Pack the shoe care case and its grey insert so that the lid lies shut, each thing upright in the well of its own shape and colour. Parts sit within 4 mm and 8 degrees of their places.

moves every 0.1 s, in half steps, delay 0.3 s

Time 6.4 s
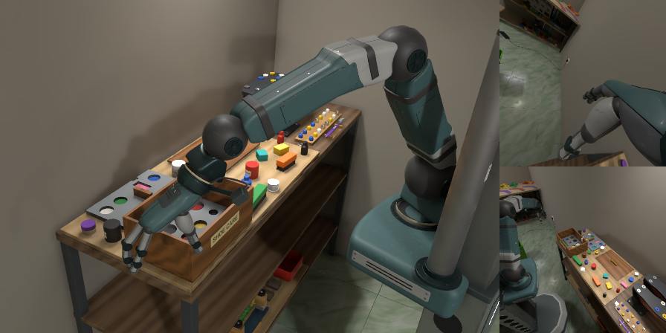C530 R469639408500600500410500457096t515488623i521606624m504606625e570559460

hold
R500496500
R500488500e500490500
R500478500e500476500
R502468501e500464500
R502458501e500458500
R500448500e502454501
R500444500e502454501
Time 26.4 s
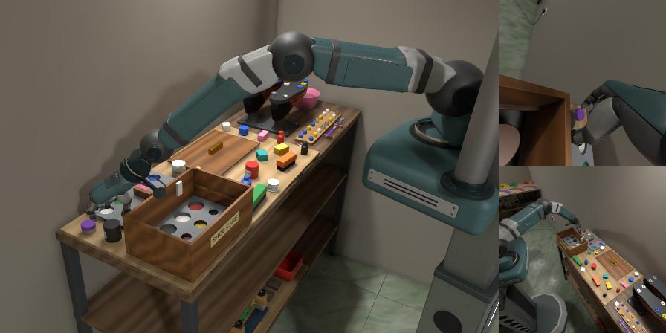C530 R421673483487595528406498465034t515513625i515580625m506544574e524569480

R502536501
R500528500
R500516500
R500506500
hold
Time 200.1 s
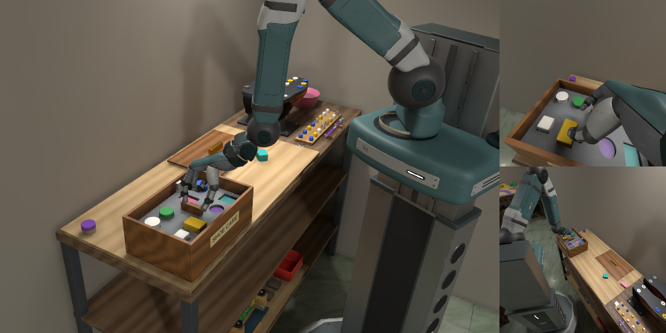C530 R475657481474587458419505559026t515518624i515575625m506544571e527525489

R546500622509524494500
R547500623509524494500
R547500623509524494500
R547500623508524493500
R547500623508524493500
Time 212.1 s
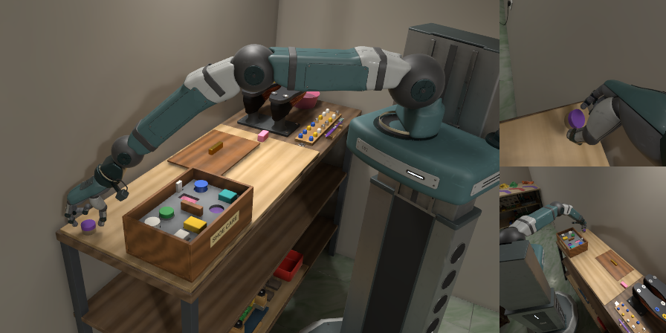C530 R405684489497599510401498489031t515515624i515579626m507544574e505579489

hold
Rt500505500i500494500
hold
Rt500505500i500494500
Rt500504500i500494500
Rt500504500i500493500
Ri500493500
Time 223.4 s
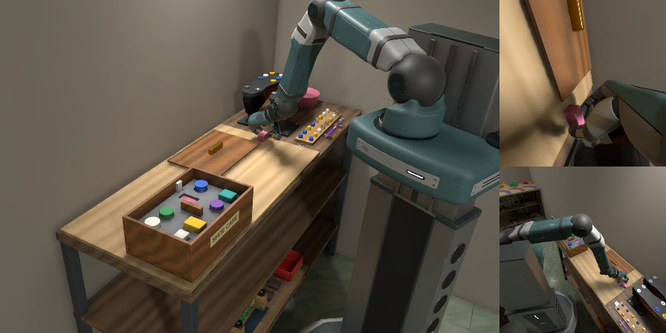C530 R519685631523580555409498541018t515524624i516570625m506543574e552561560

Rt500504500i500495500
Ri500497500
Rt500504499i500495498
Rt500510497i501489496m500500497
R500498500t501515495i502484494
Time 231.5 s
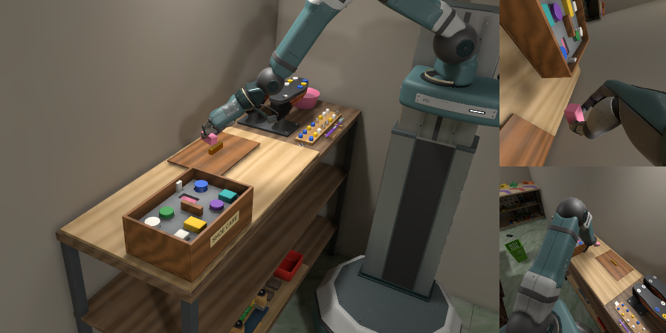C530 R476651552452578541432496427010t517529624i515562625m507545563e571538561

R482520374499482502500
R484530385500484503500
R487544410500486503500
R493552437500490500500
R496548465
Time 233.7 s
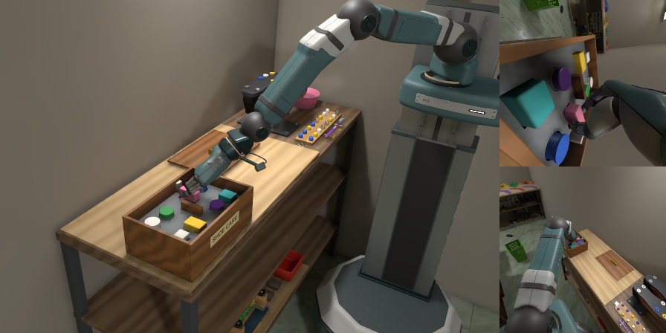C530 R468666503442577528453496412009t515529624i515563625m507545563e567562540

R500506500
hold
hold
Rt500507498i501492498
R500498500t500499500i500499500
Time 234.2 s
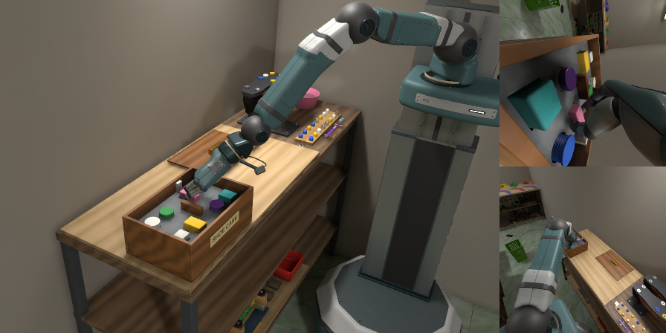C530 R468669504442577528453496412009t515529624i515563625m507545563e567564540

R500496500t500498500i500502500
R500492500t500497500i500504500
R500480500
R500464500i500502500
R500446500i500502500m500499504
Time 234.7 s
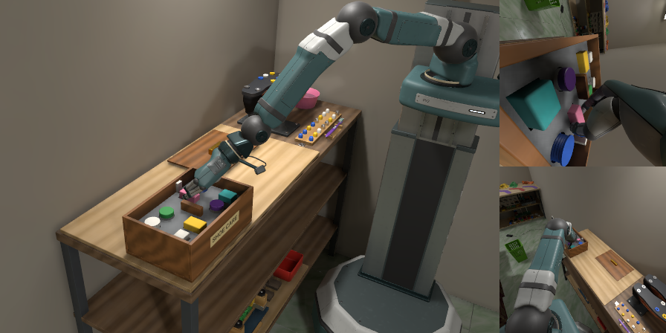C530 R468668503442577528453496412012t515527624i515564625m507545563e567564540

R500434500m500500506
R500440500m500500506
R502458501m500500504
R502480501m500501503
R499494502m500500502
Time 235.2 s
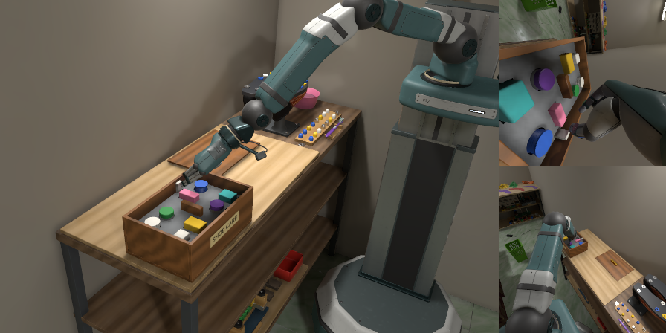C530 R468656503442577528453496412016t515526624i515568625m507544567e569556541

Rm500500502
Rm500500502
Rm500499503
Rt500496501i500506501m499499506
Rt500484502i500517502m499503522
Rt500472501i501528500m497525543
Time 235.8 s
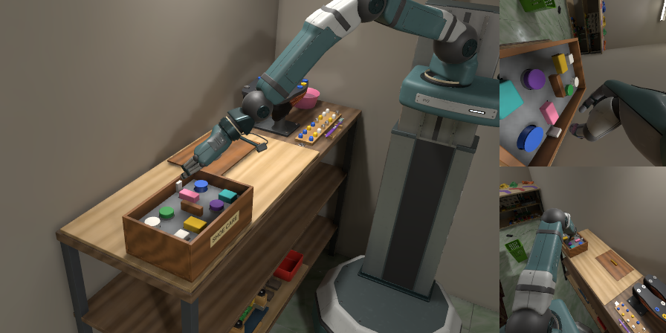C530 R468652504442577528453496412016t515526624i515569625m507544572e570551541

Rt500468499i504527499m497549545
Rt500476497i506521497m499558530
Rm501536511
Rm501520501
Rm500508499
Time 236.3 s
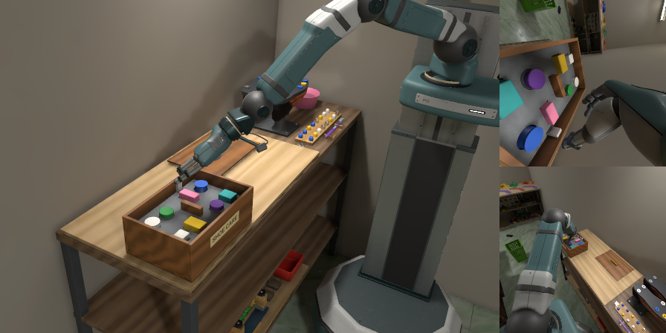C530 R468652504442577528453496412075t515496625i517599626m503574621e570551541

hold
R501498508497504498500t500515502i500489501m500489500
R502498527492510494500t500517501i500488501
R505498554487520490500i500487500m500488500
R506498582478532486500t500511500i500490500m500488500
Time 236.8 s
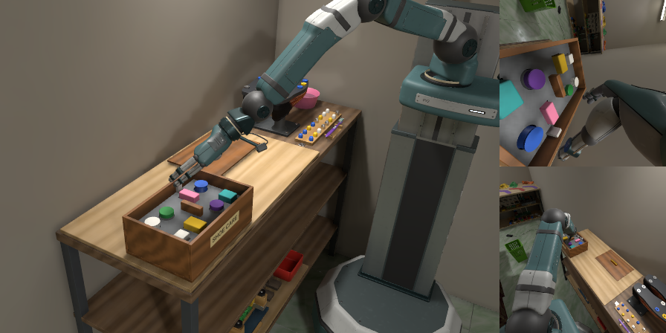C530 R468652504442577528453496412096t515488623i521605625m504605625e570551541

R507498603472540484500t500513500i500489500m500488500
R507496613470546483500t500515500i500489500m500488500
R508498619470546483500t500512500i500490500m500488500
R508498619469548484500t500510500i500489500m500488500
R508498619470548487500t500509500i500488500m500488500
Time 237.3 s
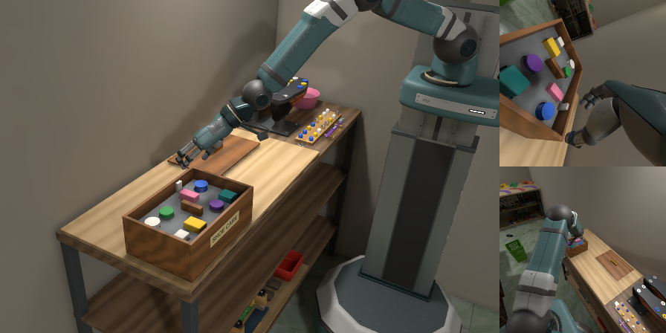C530 R470652522458587526431488428057t515512625i521584626m504584625e570546548

R508498619470550487500t501501499i500497499m500499499
R508500619471550488500t500501500i500496500m500497500
R509500617470550490500t500501500i500497500m500498500
R512504617472550491500t501508499i500492499m500495500
R511508618472550491500t500501500i500499500m500499500
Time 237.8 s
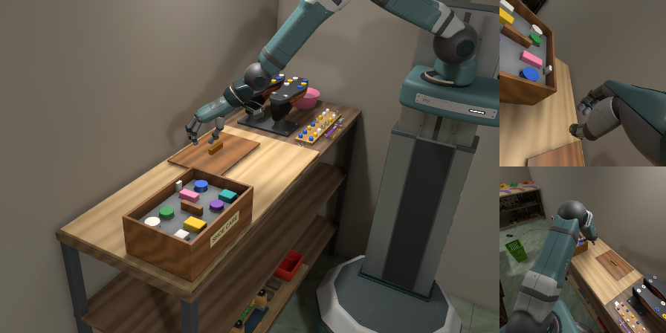C530 R473652552480597513406484469032t515524624i521571625m504571625e570541562

R511516618472550494500t500506499i500496499m500497499
R512528617471550496500t500499501i500501501m500499500
R512544610474548495500t500503500i500497500m500498500
R511560598477544498500t500498500i500502500m500501500
R508570579481534498500t500498500i500501500
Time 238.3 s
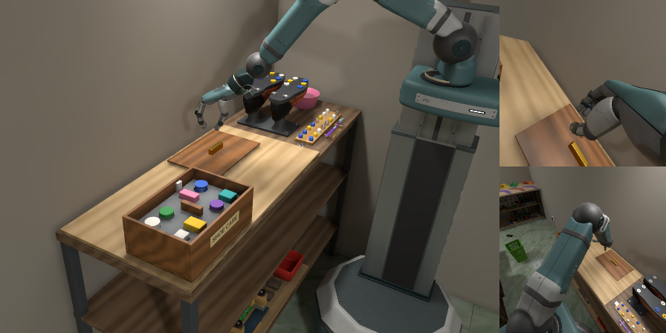C530 R476654577488599496401489512024t515528624i521566625m504567625e570539576

R507572553488522499500m500501500
R506562529494512501500
R502546514
R501528506500502500500
R500512503
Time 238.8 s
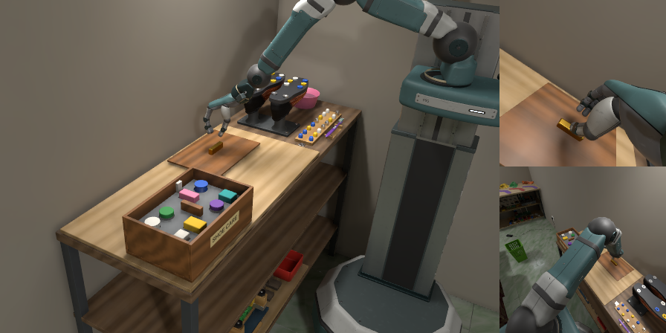C530 R478671599487597480412498548025t515527624i521567625m504567625e566550587

hold
hold
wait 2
R500518500
R500536500
R501542498
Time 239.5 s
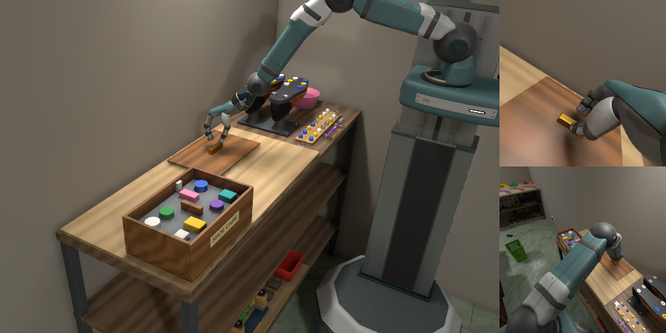C530 R478676600486597480413498549025t515527624i521567625m504567625e564556589

R501532498
R501518498
R500506500
hold
hold
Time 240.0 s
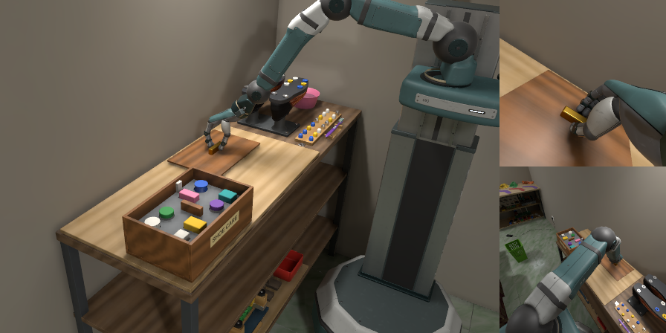C530 R478683600487597480413498549025t515527624i521567625m504567625e563562589

hold
Rt500505500i500495500m500496500
hold
Ri500494500m500495500
Rt500504500i500494500m500495500
Rt500501500i500494500
Rt500499500i500498500m500495500
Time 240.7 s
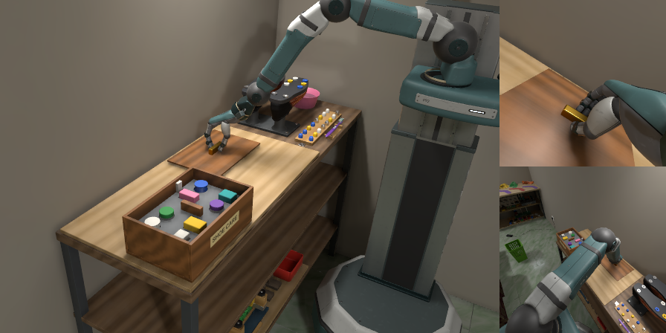C530 R478684600486597480413498549019t515530624i521563626m504564625e562563589

Ri500500499m500495500
Rt500502500i500497499m499500500
Rt501509498i500493498m500500499
Rt501516496i499489497m500498498
Rt501519494i499487496m501495498
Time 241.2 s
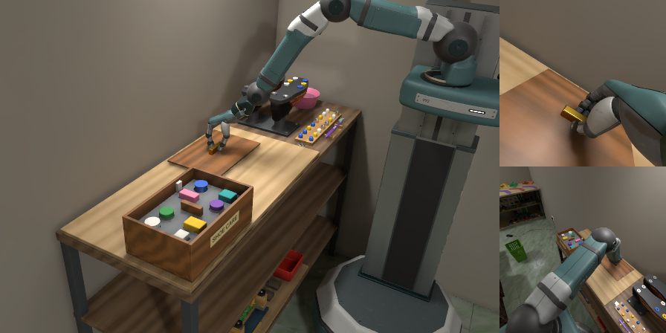C530 R478684600486597480413498549014t515530625i521559626m504559626e562563589

hold
R500490500i499487495
R502470501
R506438499
R512406497
R529390492
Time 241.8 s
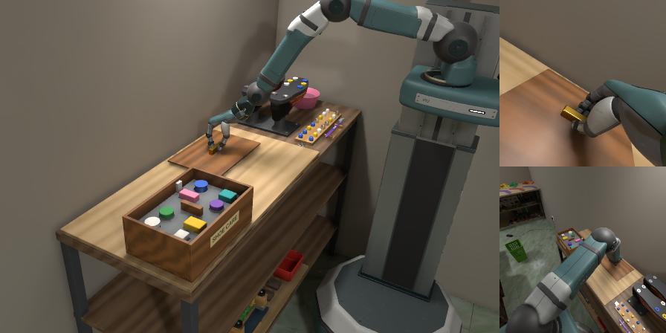C530 R479684600486597480413498549011t515532624i521557626m505559625e563562589

R548388486
R570400480t504518494
R588418476498500499500
R599442472
R602462471498500496500
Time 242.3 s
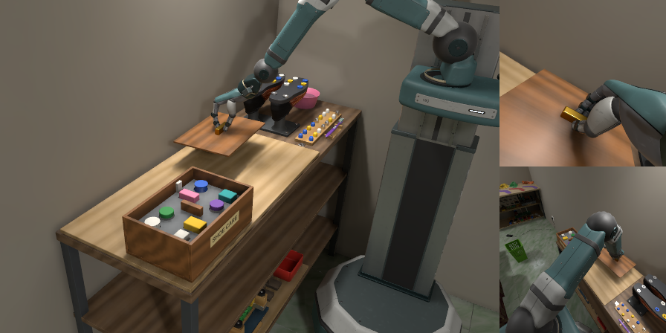C530 R484662599486597480413497549011t514532624i521557626m505559625e570541587

R589480475
R567490481
R540496487
hold
R502498497
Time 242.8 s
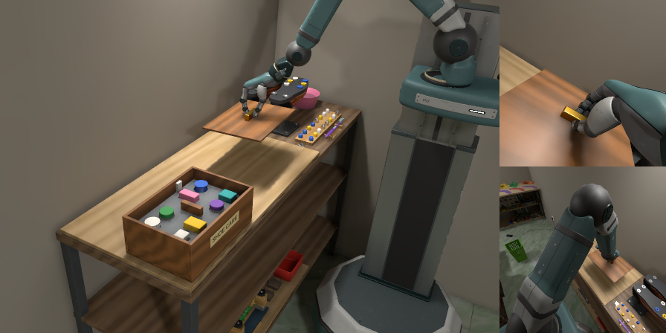C530 R508648593487597479413499549011t514532624i521557626m505559625e584522584

hold
hold
hold
hold
B505500500
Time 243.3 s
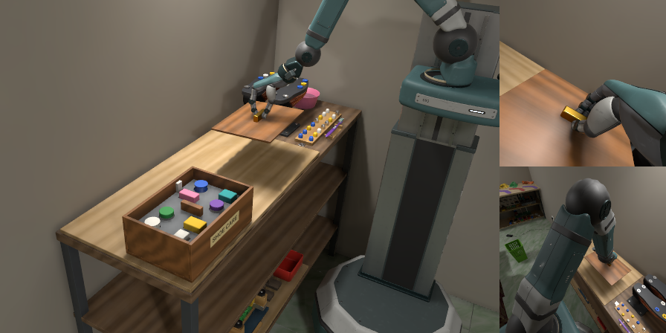C530 R513648591488597479413499549011t514532624i521557626m505559625e586520583

B513500500
B522500500
B531500500
B540500500
B548500500
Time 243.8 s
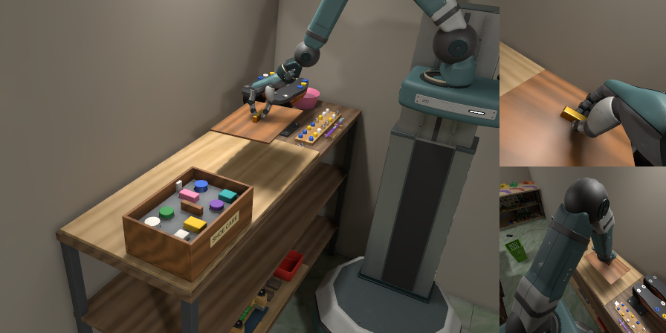C530 R512648589488597479413500549011t514532624i521557626m505559625e585520581

B555500500
B561500500
Rt505518494 B566500500
B569500500
B572500500
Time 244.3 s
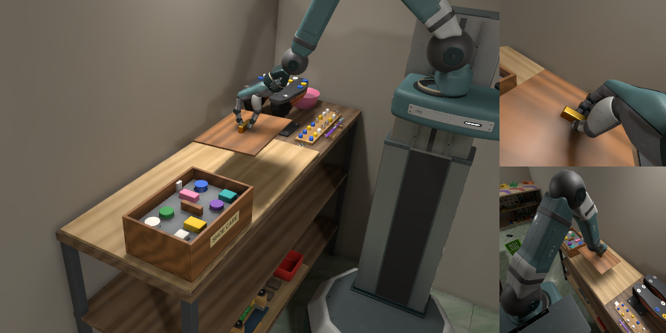C530 R502648570488597479413500549011t514532624i521557626m505559625e575520563

B573500500
B572500500
B571500500
B568500500
B565500501
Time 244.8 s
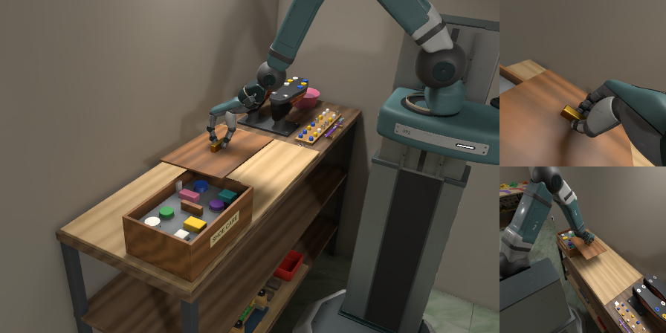C530 R483648535488597479413500549011t516532624i521557626m505558625e557520531

B560500501
Rt502517494 B554500500
B546500500
B538500500
B529500500
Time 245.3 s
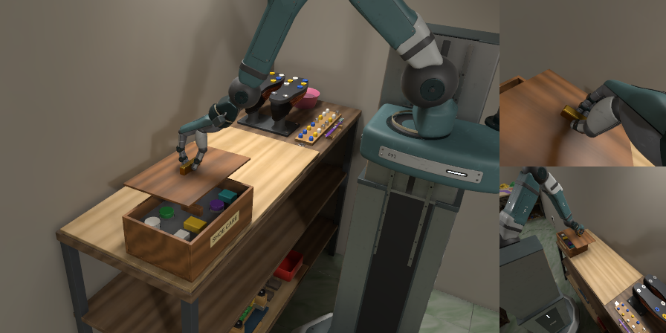C530 R468648508488597479413500549011t516532624i521557626m505558625e541520500

B521500500
B511500500
hold
hold
hold
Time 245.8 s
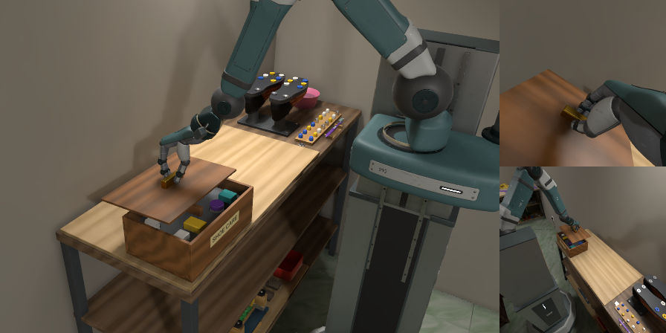C530 R459648491488597479413500549011t515532624i521557626m505558625e532520484

R501498498
hold
hold
hold
R517498498
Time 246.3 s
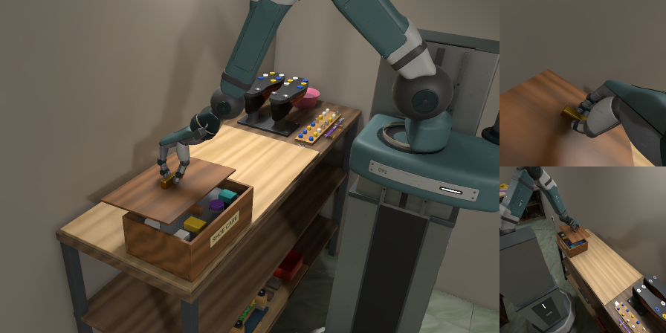C530 R459648491488597479413500549011t515532624i521557626m505558625e531520483

R535500494
R546504492
R548508493
R536514495500500497500
R525518496
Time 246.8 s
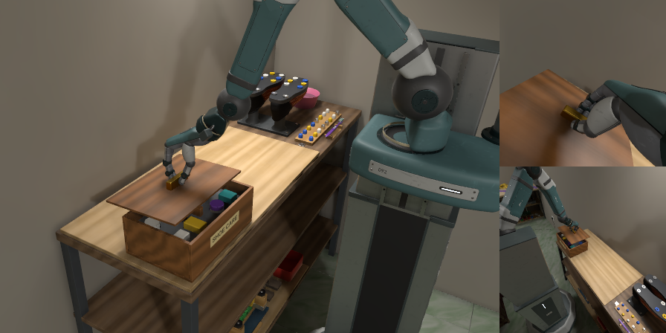C530 R463649490488597479413499549011t515532624i521557626m505558625e532519483

R515520496
R508516499
hold
R502500501
hold
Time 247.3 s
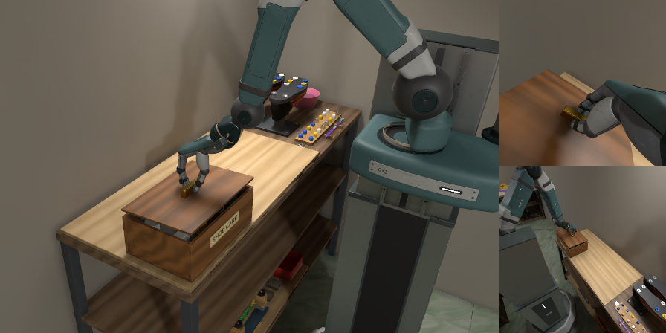C530 R471653489489597479413500549011t515532624i521557626m505558625e532519483

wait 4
R498496499
R498494499499500502500
R498494499500500503500
hold
hold
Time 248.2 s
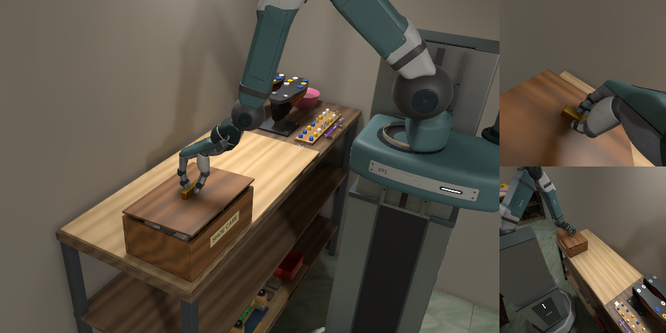C530 R471654489489597479413500549011t515532624i521557626m505558625e531520484

R501498498499500502500
R501500498
R500504500
R499508502500500500500
R499508504
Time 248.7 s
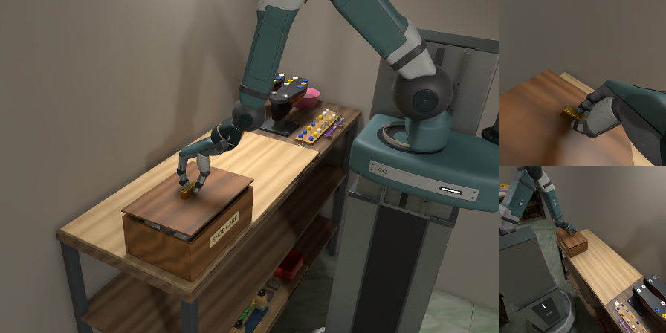C530 R471654489487597479413499549011t515532624i521557626m505558625e531520483

R500506507500502500500
R500506503
R501508498500500500500
R502508494
hold
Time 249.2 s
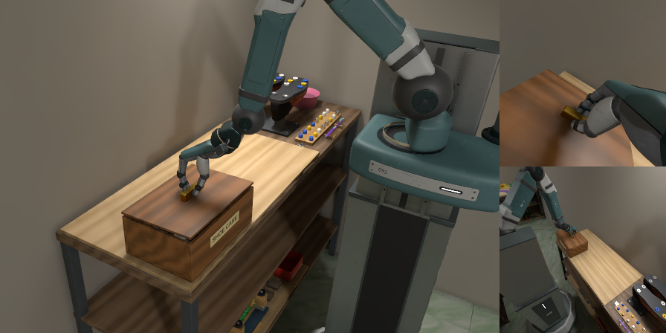C530 R470656490487597479413499550011t515532624i521557626m505558625e529522484

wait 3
R500498500500500500500
R501498498
Rt502517495i500486495m499497499
hold
hold
R501500498t501509497i499493497m500498499
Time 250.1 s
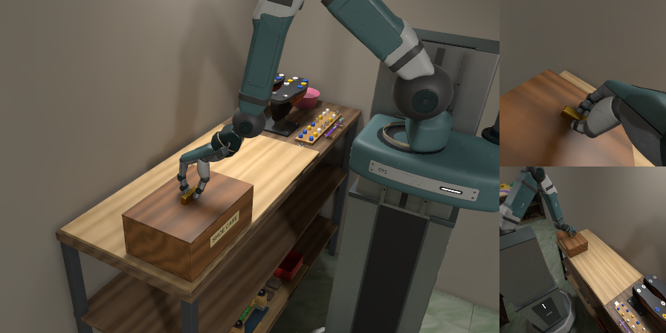C530 R471658489487597479413499549011t515532624i521557626m505558625e528523484

Rt500501500i499500500m501500500
Rt500498500i499503500m501502500
Rt500496500i499504500m501504500
Rt500490499i500513499m500511499
Rt500479499i500525499m500521500
Rt500476500i500528500m500525501
Rt500483500i500519500m500520500
Rm500511500
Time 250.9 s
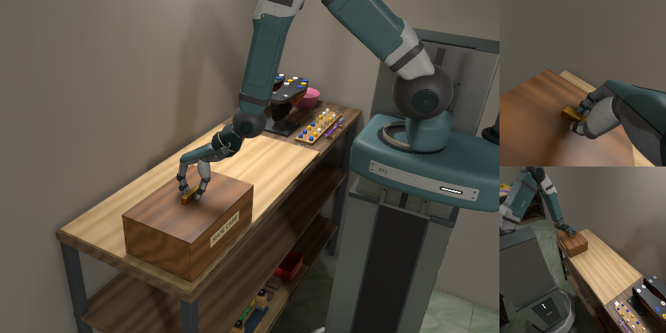C530 R471658489487597479413499549021t515527625i521562626m505563625e528523484

Rm500506500
Rm500502500
hold
R500490500
R500472500
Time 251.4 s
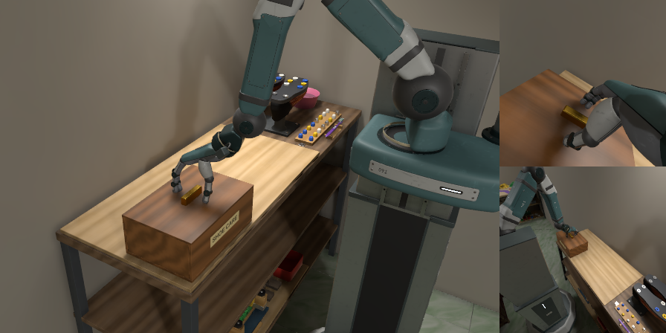C530 R471658489487597479413499549070t515504624i521589626m504590625e528523484

R503450500
R506432499
R508422499
R515418496
R524424495
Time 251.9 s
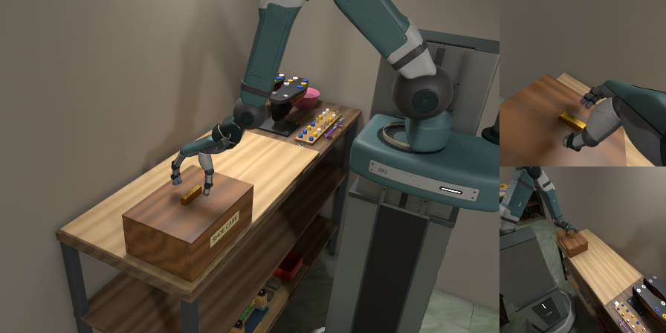C530 R471652489487597479413499549071t515504624i521589626m504590625e532519483

R532438494
R534458495
R531478496
R521492496
R510500497
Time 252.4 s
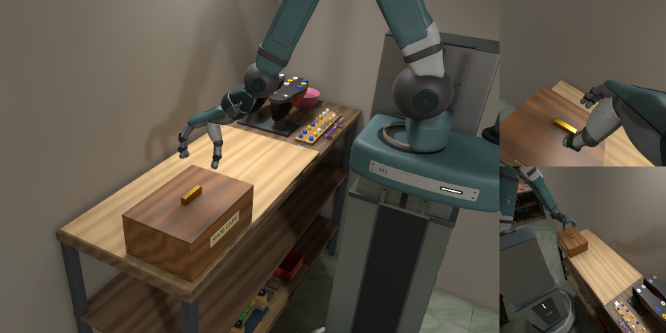C530 R477632488486597479413498549071t515504624i521589626m504590625e550506480

hold
hold
hold
hold
hold
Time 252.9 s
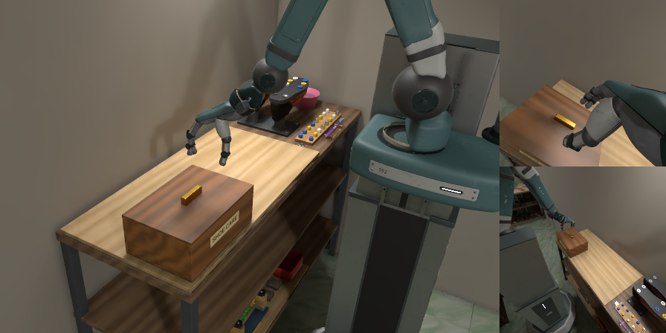C530 R480630487487597479413499549071t515504624i521589626m504590625e555503479

hold
hold
hold
hold
hold
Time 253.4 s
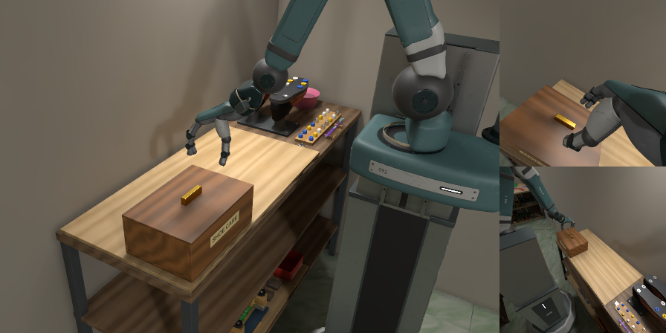C530 R480630487487597479413499549071t515504624i521589626m504590625e555503479

hold
hold
hold
hold
hold
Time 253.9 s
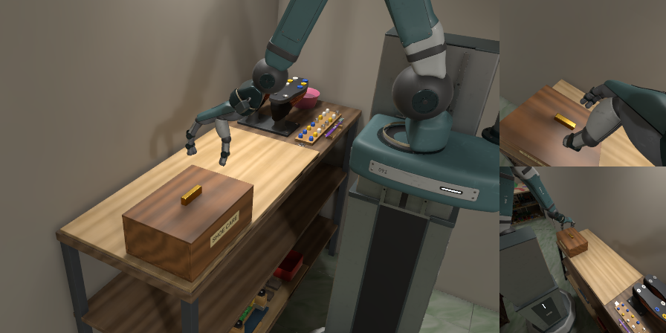C530 R480630487487597479413499549071t515504624i521589626m504590625e555503479

done
